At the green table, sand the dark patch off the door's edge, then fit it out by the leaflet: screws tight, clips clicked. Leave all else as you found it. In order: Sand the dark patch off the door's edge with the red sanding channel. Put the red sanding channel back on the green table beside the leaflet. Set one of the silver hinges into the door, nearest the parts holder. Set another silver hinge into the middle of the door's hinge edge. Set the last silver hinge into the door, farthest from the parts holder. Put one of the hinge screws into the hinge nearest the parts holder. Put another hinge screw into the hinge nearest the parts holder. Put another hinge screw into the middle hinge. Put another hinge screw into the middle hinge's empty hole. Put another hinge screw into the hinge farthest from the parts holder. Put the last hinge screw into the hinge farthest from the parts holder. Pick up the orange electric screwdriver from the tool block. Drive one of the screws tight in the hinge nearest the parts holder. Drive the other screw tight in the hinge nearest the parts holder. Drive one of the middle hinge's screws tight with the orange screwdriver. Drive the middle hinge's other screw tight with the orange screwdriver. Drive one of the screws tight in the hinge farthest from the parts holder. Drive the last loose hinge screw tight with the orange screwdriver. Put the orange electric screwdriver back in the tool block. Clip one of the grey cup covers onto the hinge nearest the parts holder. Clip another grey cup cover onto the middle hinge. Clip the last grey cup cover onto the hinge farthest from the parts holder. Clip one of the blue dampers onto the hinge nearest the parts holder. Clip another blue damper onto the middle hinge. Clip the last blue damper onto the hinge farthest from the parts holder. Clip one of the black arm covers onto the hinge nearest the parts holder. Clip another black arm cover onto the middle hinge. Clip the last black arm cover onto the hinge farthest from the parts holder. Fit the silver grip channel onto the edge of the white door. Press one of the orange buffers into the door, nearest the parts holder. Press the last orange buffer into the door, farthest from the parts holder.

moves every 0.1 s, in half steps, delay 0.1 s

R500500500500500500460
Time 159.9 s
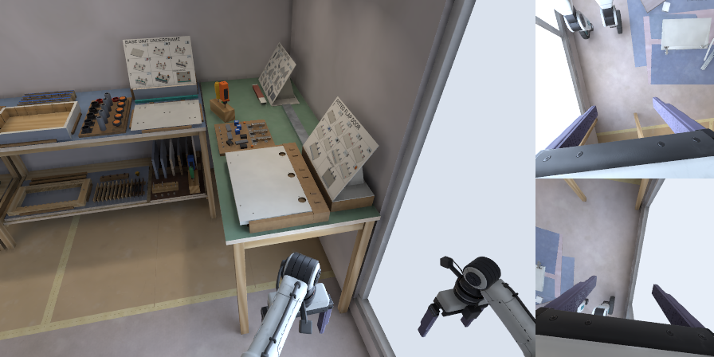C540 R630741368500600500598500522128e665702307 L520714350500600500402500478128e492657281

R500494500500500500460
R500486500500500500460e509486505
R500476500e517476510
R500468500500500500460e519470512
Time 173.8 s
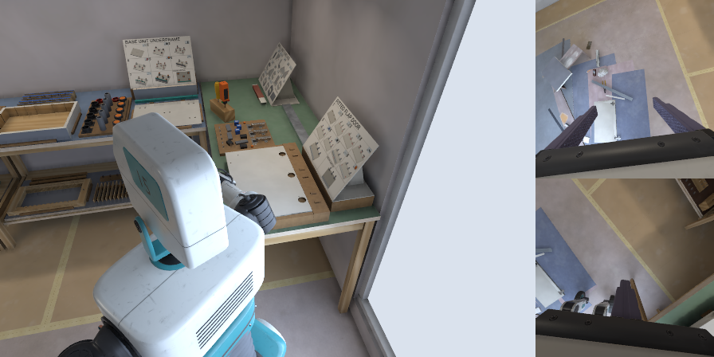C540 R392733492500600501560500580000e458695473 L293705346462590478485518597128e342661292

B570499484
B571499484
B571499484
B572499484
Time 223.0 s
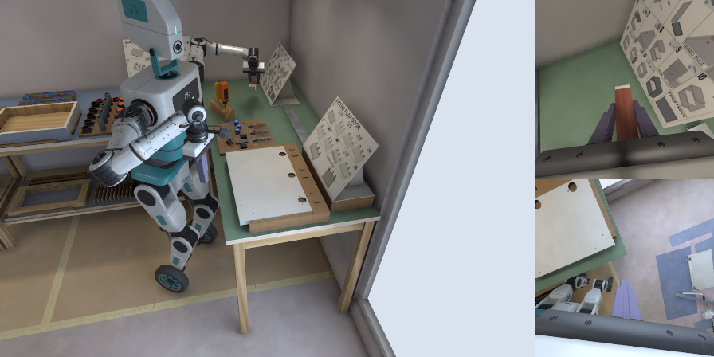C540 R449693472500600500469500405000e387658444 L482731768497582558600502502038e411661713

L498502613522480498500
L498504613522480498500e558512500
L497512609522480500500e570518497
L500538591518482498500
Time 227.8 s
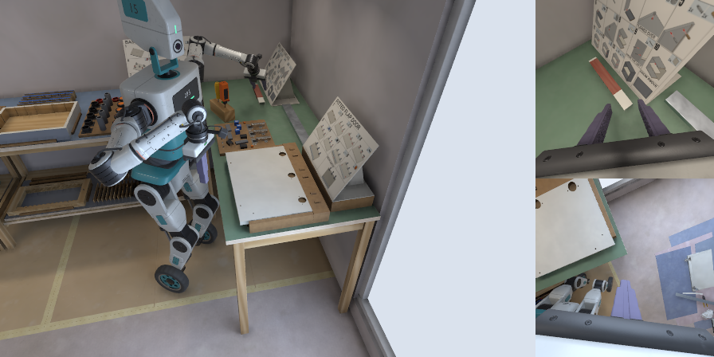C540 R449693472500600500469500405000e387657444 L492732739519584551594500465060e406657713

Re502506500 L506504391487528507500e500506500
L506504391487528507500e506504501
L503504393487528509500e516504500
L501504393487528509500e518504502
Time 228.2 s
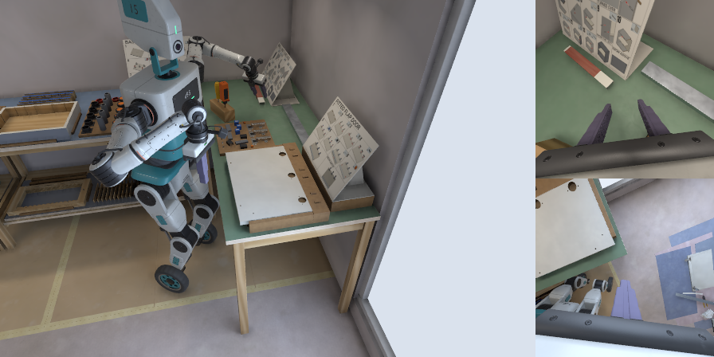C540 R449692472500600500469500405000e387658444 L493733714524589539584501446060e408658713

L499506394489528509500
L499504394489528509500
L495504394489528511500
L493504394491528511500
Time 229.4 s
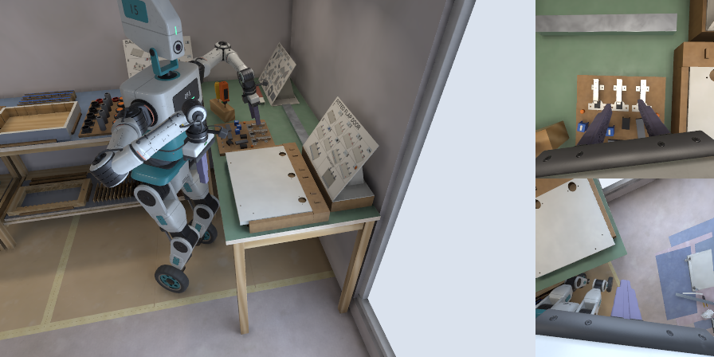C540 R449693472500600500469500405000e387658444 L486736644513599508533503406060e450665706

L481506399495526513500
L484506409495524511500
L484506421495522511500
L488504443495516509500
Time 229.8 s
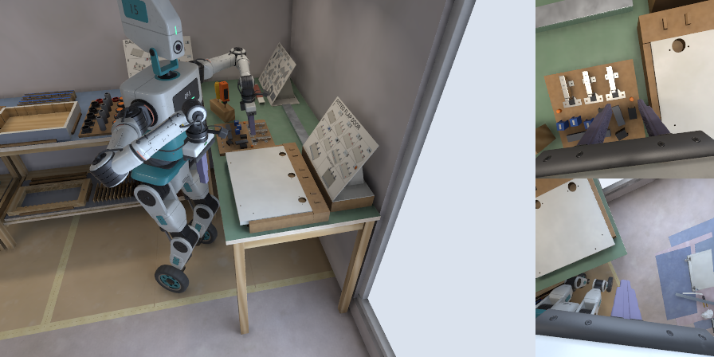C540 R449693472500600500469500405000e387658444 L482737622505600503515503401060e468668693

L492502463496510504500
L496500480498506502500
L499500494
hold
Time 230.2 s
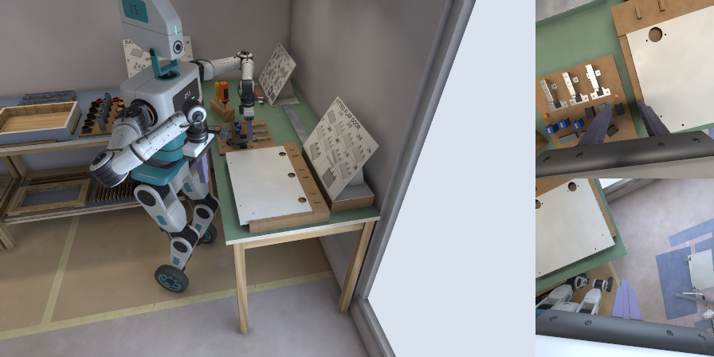C540 R449693472500600500469500405000e387658444 L481737615502600502507502400060e472669689

hold
hold
B500500504
B499500510
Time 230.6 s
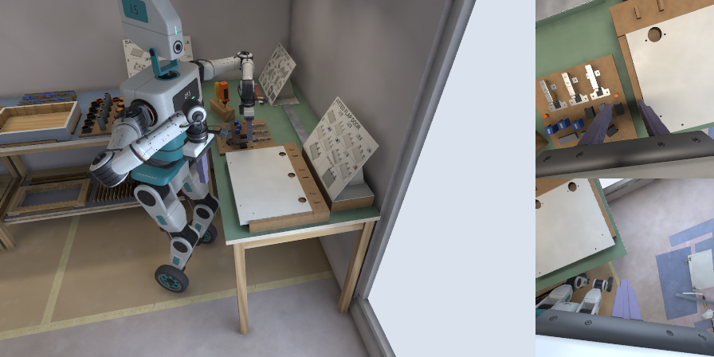C540 R449693472500600500469500405000e388658444 L481737615502600501507501400060e471669690

B498500517
B498500524
B497500531
R502500502 B497500537
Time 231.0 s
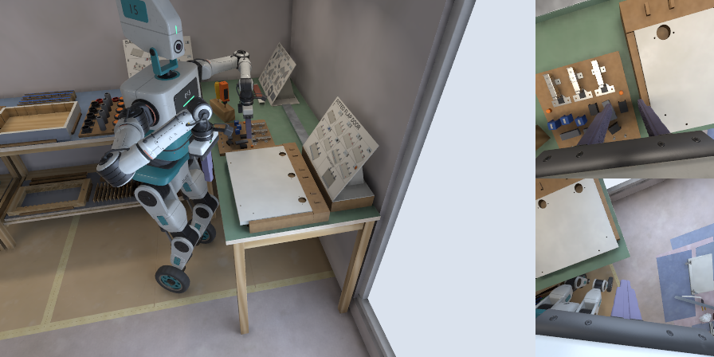C540 R455693476500600500475500403000e396658445 L478737621502600502514501401060e463669696

B496500544
L500500502 B496500550
L498500502500498500500 B495500555
B495499559
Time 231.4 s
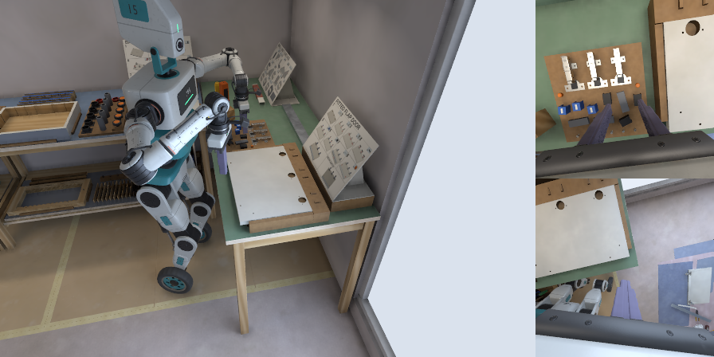C540 R467693488500600500489500401000e416658449 L470737635502600502528501404060e442669707

B494499564
R502500500 B494500569
B494500573
R500500502 L500500502 B493500575
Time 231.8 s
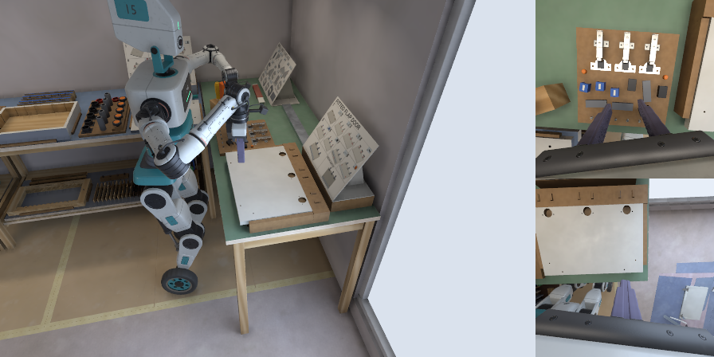C540 R483693508500600500509500400000e441658459 L454737652501600502547501412060e412669717

B493499577
B493499579
B493499581
B493500582
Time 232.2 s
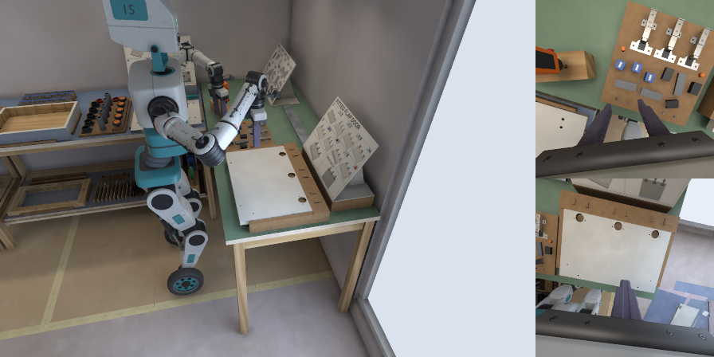C540 R495693534500600500533500406000e466658477 L432737667501600502567501426060e375669720

B493500582
B493500581
B493499579
B493499578
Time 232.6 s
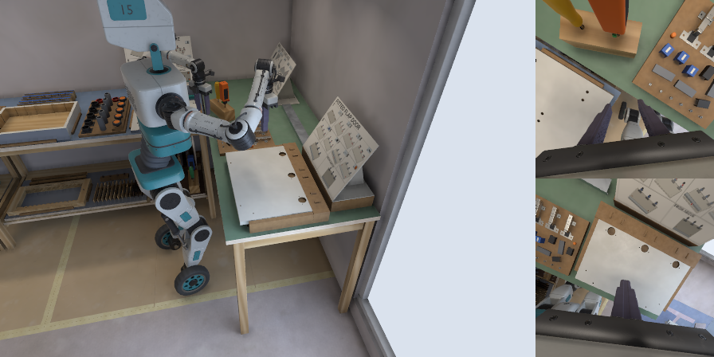C540 R500693568500600500558500419000e487658502 L403737678500600502585501448060e338669714

B493499576
B494500573
B494500569
B494500565
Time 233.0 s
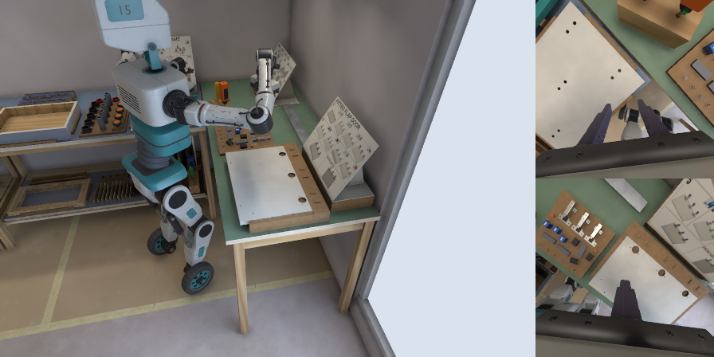C540 R498693592500600500574500432000e500658528 L381737680500600502594501466060e306669700

B494500560
B495500555
B496499550
L502500500 B496499544
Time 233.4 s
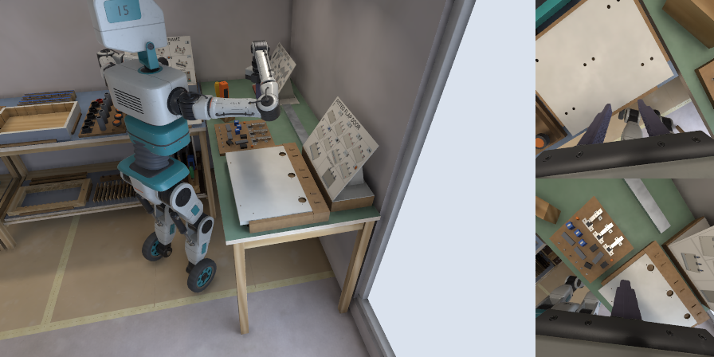C540 R492693613500600500585500447000e505658549 L361737678499600502599501484060e285669685

R502500498 B497500538
B497500532
B498500525
B499500518
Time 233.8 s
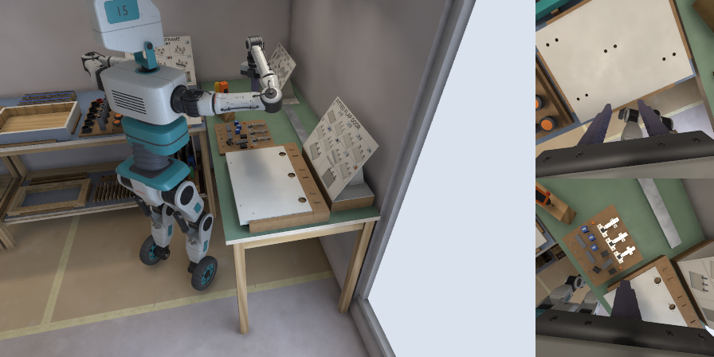C540 R487693625500600500590500457000e507658561 L349737675499600502600501495060e274669675

R502500498 L502500500500502500500 B499500511
hold
B495500495
B488500486
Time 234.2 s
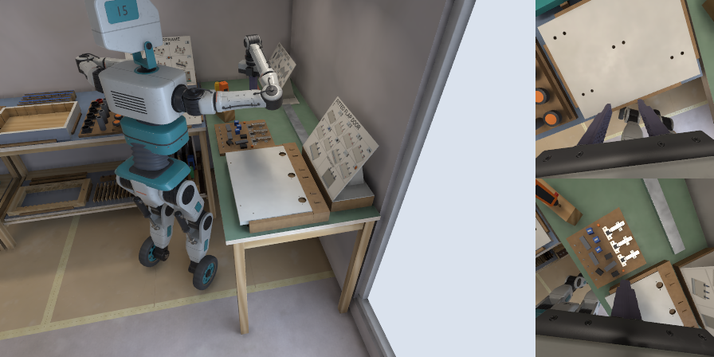C540 R486693627500600500591500459000e507658562 L346737674499600502600501497060e272669672

B478501478
L500498498 B469501469
B461501461
R500500496 B455502453
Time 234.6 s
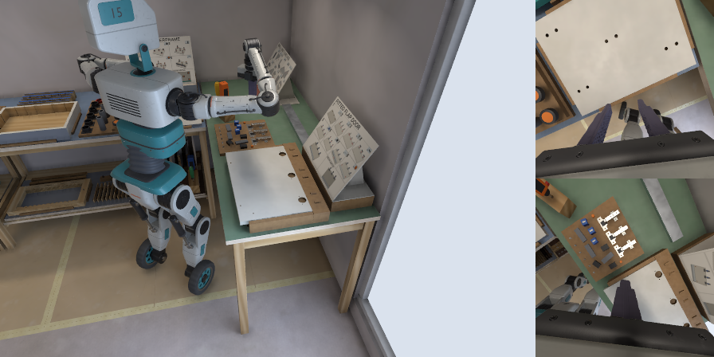C540 R485693608500600500588500452000e499658538 L350738666499600502599501489060e276669670

B449503447
L500500500 B443503441
B438503436
B435504433
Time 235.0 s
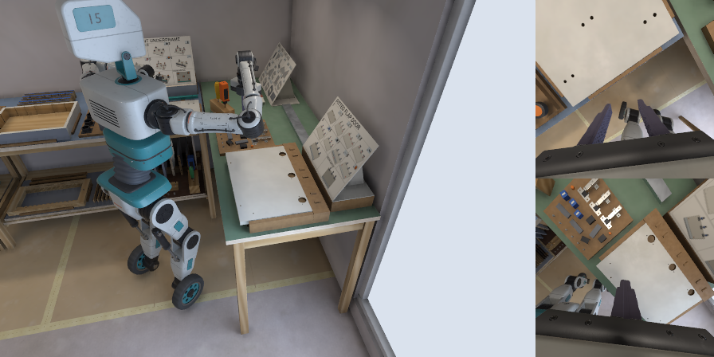C540 R477693567500600500578500438000e478658493 L354738647499600502596501472060e282669663

L500500498 B434504431
R498498500 L500500500 B433505430
B433505430
B434504432
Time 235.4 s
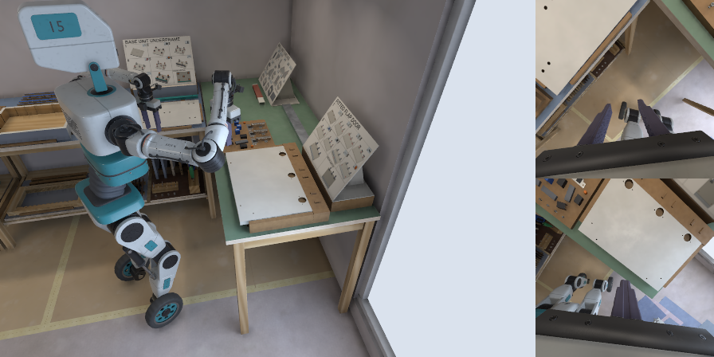C540 R458693518500600500563500422000e442658445 L355737623500600502588501452060e289669654

B437504434
B440504438
B445503443
R500500502 B451502449
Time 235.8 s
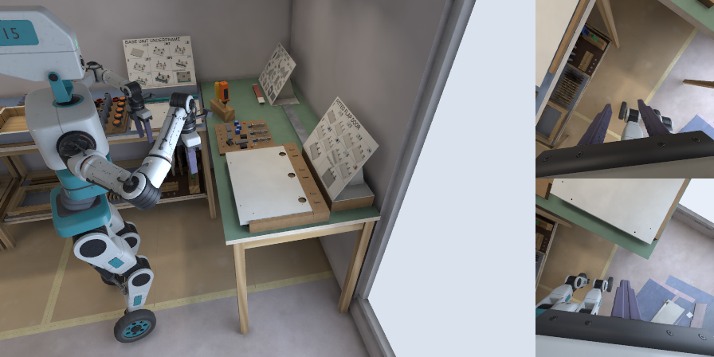C540 R430692477500600500546500411000e402658410 L351737600500600502577501436060e292669645

B458502456
L500502502 B466501464
B474501472
R502502502 B482500481
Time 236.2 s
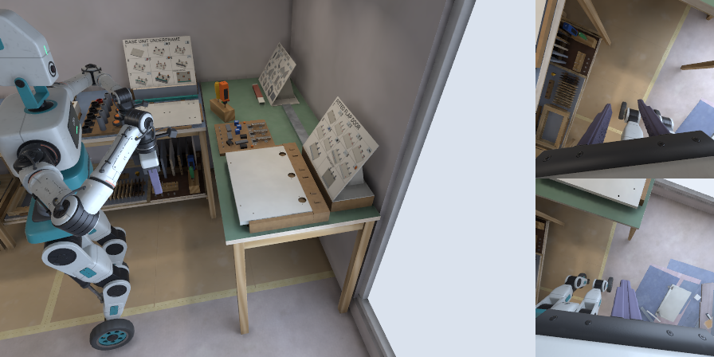C540 R407692453501600500534500406000e375658393 L345737586501600502567501426060e293669639

L500500502 B490500490
R502500504 B499500496
R502500504 B509500495
B519499488
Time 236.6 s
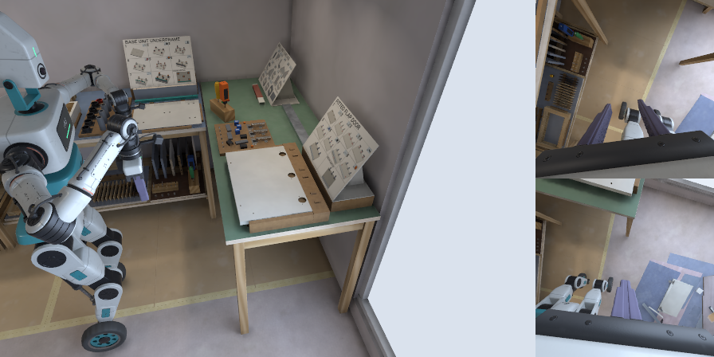C540 R404692450501600500532500405000e372658391 L345737584501600502565501424060e295669639

B528499480
B536499474
B544499469
R502502500 B550499465
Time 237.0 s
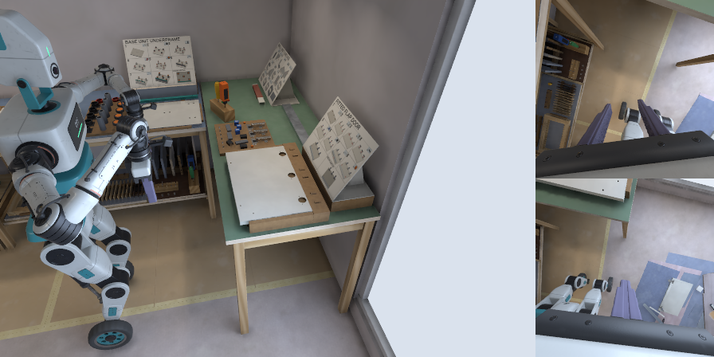C540 R414692446501600500525500403000e378658389 L364737584501600502560501420060e321669642

R502502498 B556498461
L502500498 B561497457
B564497454
B566497453
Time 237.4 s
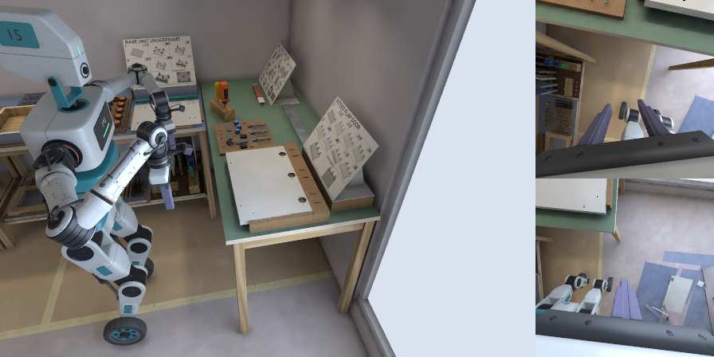C540 R431693437500600500513500401000e389658385 L399737580501600502550501413060e365669643

B566497453
B566497454
B564498455
B560498457
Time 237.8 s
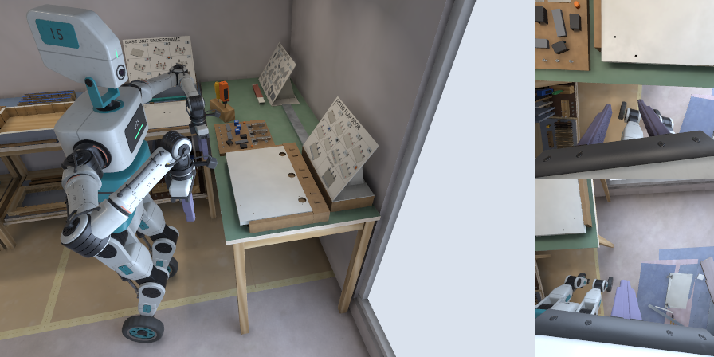C540 R449693424500600500498500400000e400658379 L438737571501600502536501407060e414669638

B555498461
B549498465
B543498470
B535499475
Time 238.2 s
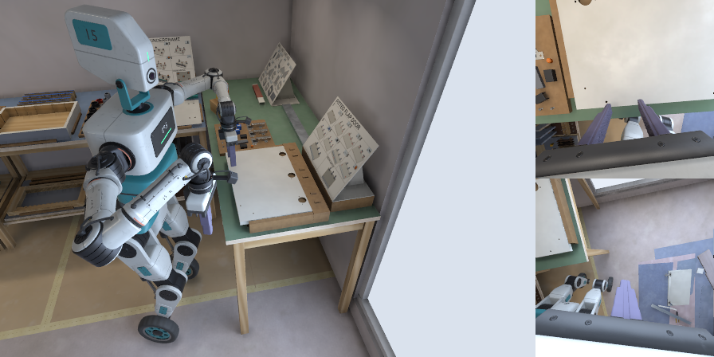C540 R462693412500600500486500401000e407658373 L469737559501600502525501403060e450669629

B526500481
R498498502 L498500502 B517500487
B508500494
hold
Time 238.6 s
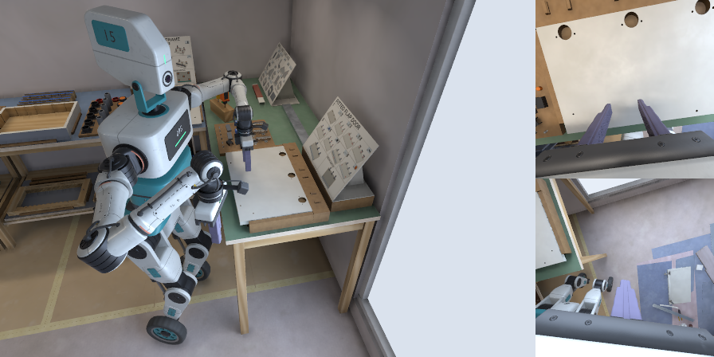C540 R468693406500600500481500402000e410658371 L482738552502600502520501402060e463669624

hold
L502498520500500500476
L506498542
L507496564
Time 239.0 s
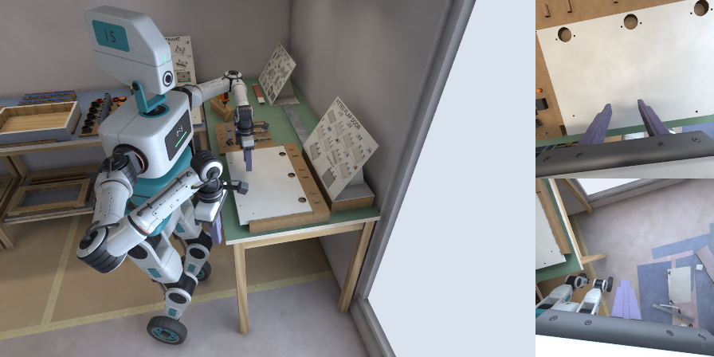C540 R467693406500600500481500402000e410658371 L482737557502600502520501402052e459669628

L509494582
L510492591
L512492595
L512494597500498502500
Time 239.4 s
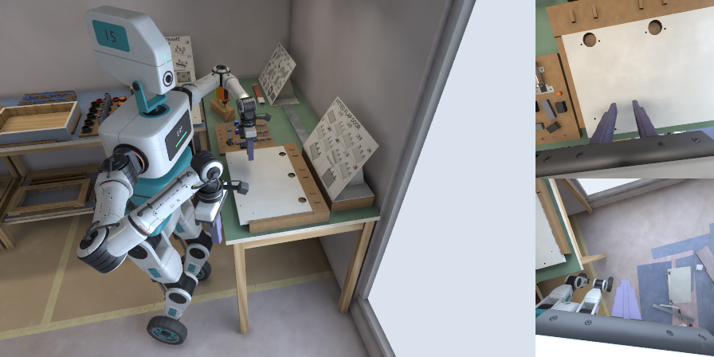C540 R467693406500600500481500402000e410658371 L484736574502600501520501402036e440665638

L511496599
L511498599500500500500
L513500599500500500500
L513502599
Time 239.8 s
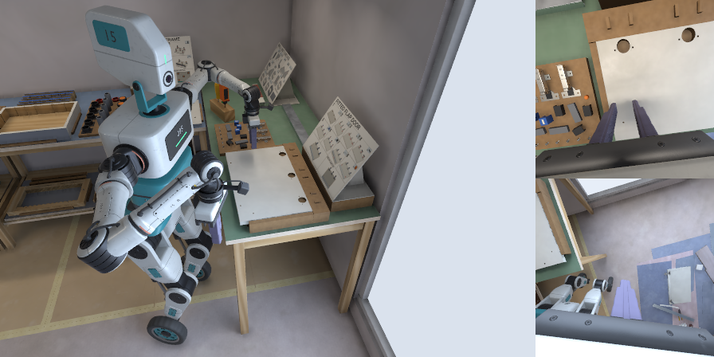C540 R467693406500600500481500402000e410658371 L487735596501600500521500402036e425662641

L512502597e462498506
L512504597500500500500
L510508597
L510514595
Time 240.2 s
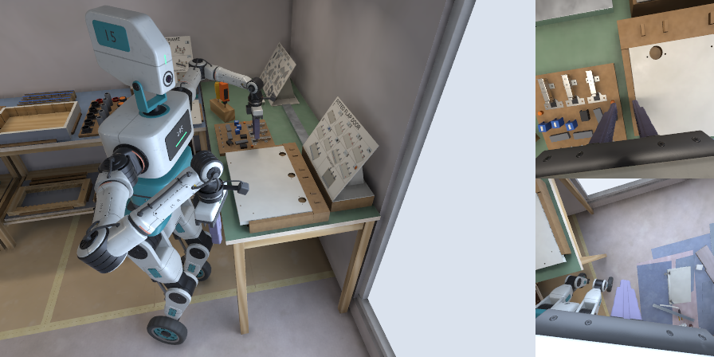C540 R467693406500600500481500402000e410658371 L489736618500600500521500402036e418661642

L512522589
L509540569
L505554544
L502550522
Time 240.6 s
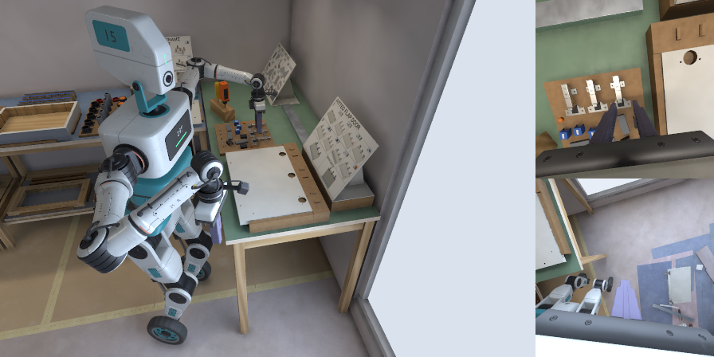C540 R467693406500600500481500402000e410658371 L491743635500600499521499402036e418661642

L501534508
L500516500
L502506498500498500500
hold
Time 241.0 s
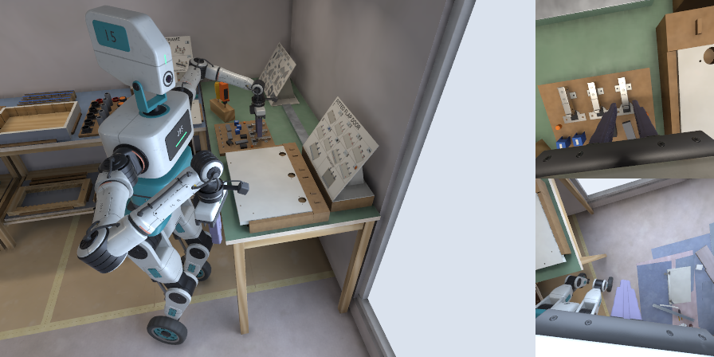C540 R467693406500600500481500402000e410658371 L492749637500600500521500402036e419661642

L500500500
hold
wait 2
L502500498
hold
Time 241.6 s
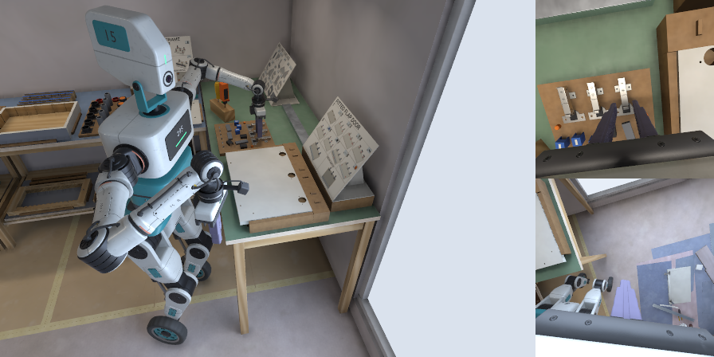C540 R467693406500600500481500402000e410658371 L492749637500600500522500402036e420661642

hold
hold
L500518500
L500536500
L500540500
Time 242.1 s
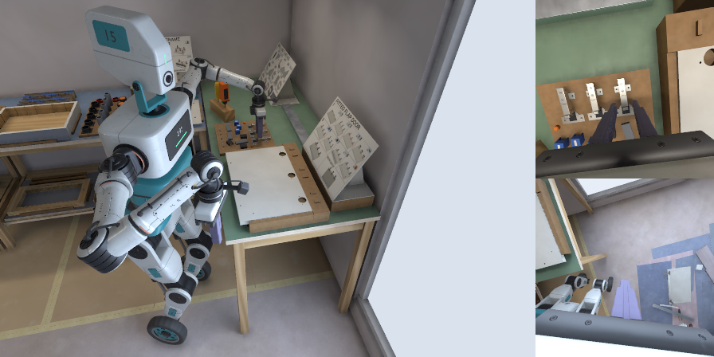C540 R467693406500600500481500402000e410658371 L492752637500600500522500402036e421661642

L500532500
L500518500
hold
hold
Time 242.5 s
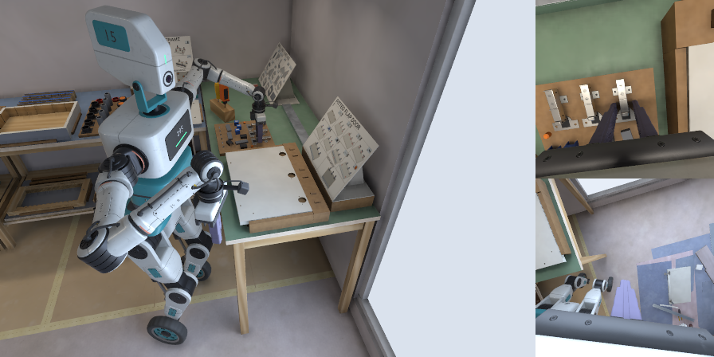C540 R467693406500600500481500402000e410658371 L492758637500600500522500402036e422662642

L500500500500500500464
hold
hold
hold
hold
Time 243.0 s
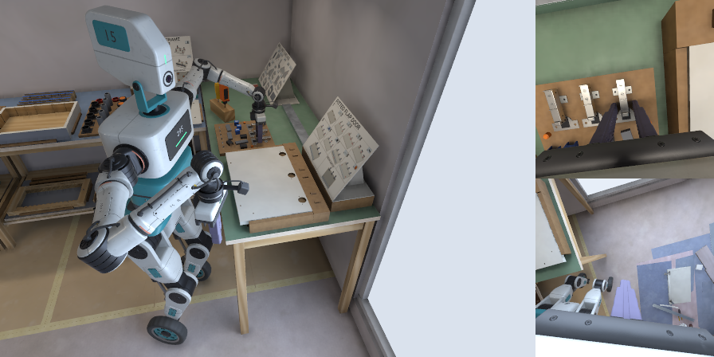C540 R467693406500600500481500402000e410658371 L492758637500600500522500402017e422662642

hold
hold
hold
L500478500
L502452500
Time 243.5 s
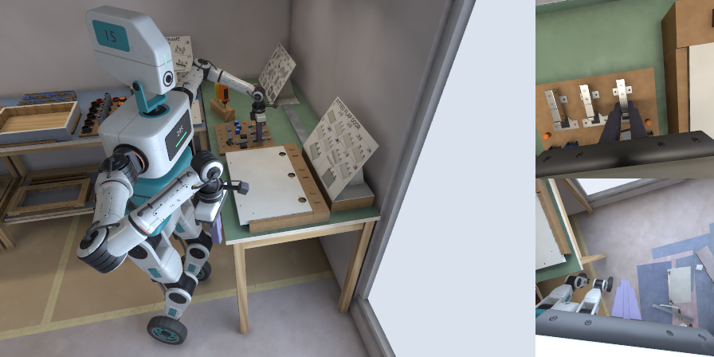C540 R467693406500600500481500402000e410658371 L492756637500600500522500402016e422662642

L505430493e484502504
L512418485
L530424463
L550442442
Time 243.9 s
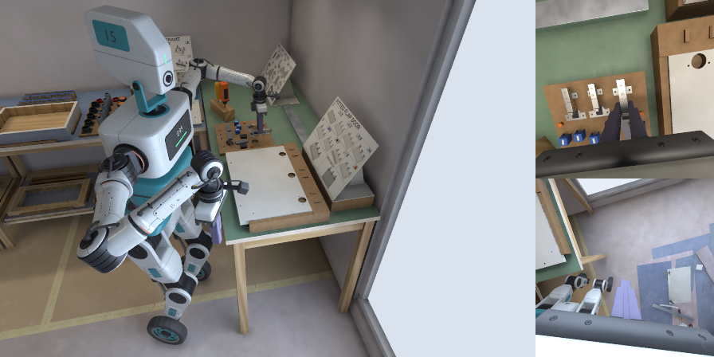C540 R467692406500600500481500402000e410658371 L497738631500600500522500402016e421662642

L563464429
L566482423
L568492420500502500500
L570498420
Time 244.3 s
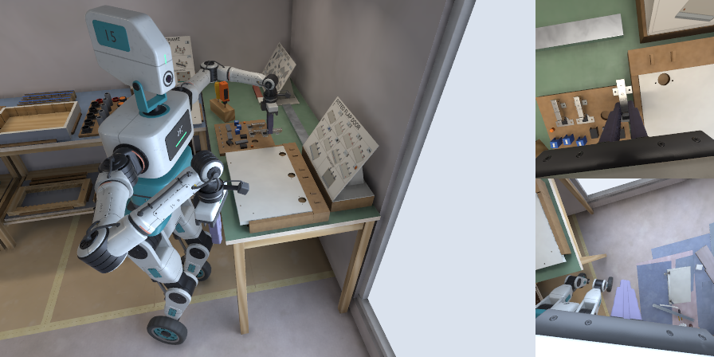C540 R467693406500600500481500402000e410658371 L510734616499600500521500402016e438665638

L568504420
L566510421
L557522432
L545534449e549510469
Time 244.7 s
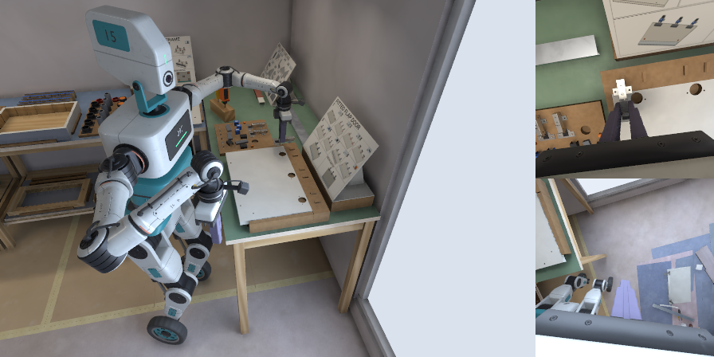C540 R467693406500600500481500402000e410658371 L524737599499600500521500402016e456668630

L525536471e528504481
L511530489
L502518498
hold
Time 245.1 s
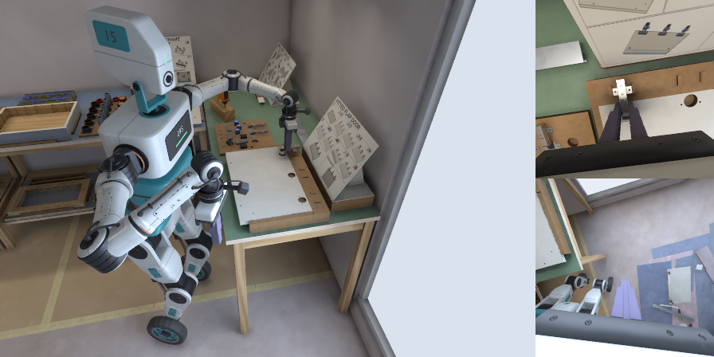C540 R467692406500600500481500402000e410658371 L527744595500600500521500402016e460669627

L500500500
hold
L500500500
L500506500
L500512500500498500500
L500516500
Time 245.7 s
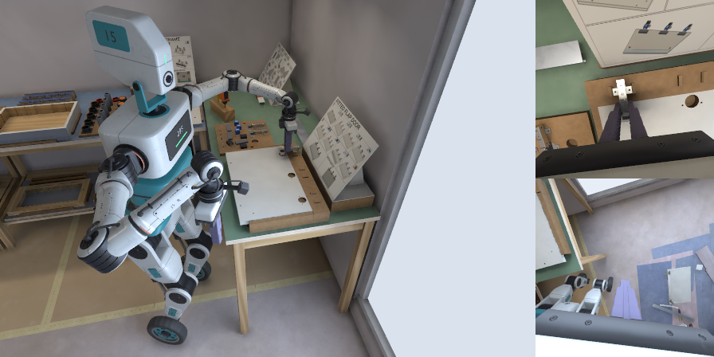C540 R467693406500600500481500402000e410658371 L528745595500600500522500402016e460669627

L500516500
L500514500
L500512500
hold
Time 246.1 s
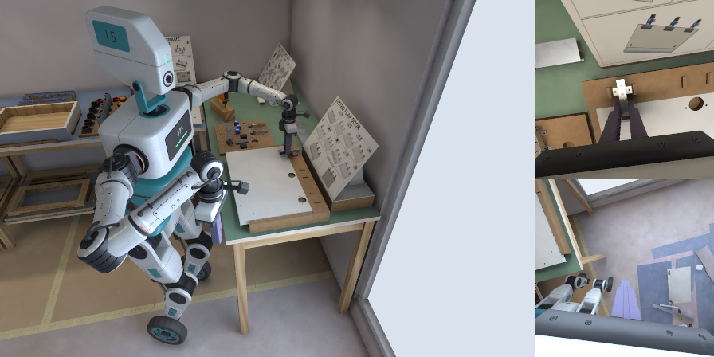C540 R467693406500600500481500402000e410658371 L528748595500600500522500402016e460670627

L500502500
hold
hold
hold
L500500500500500500518
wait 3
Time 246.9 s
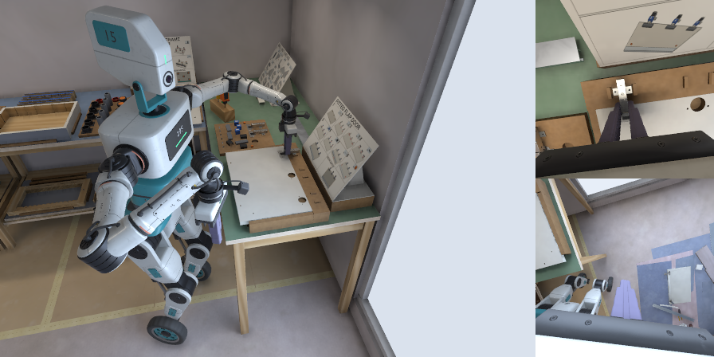C540 R467693406500600500481500402000e410658371 L528748595500600500522500402034e460670626

hold
hold
L500478500
L498456504
L485450526500500500503
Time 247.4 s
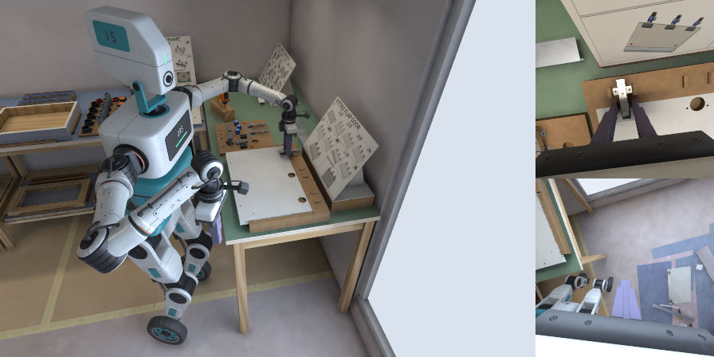C540 R467693406500600500481500402000e410658371 L528745595500600500522500402034e460669627

L467456550
L453470569
L444484582
L441490589
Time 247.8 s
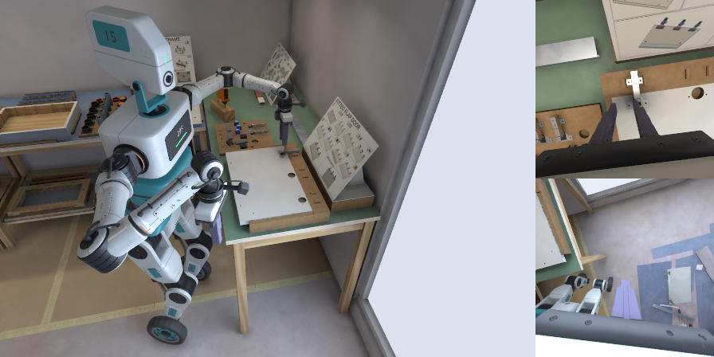C540 R467693406500600500481500402000e410658371 L520737607500600500522500402037e447666635

L441494589
L441496587
L443498589
L443502589
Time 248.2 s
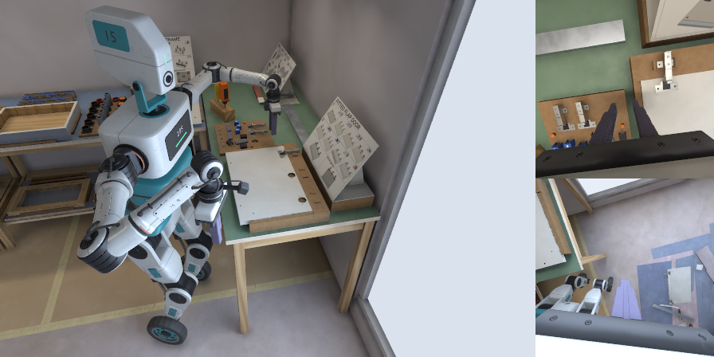C540 R467693406500600500481500402000e410658371 L506735627500600500522500402037e431664640

L441506587
L443510587
L446518582
L457538565
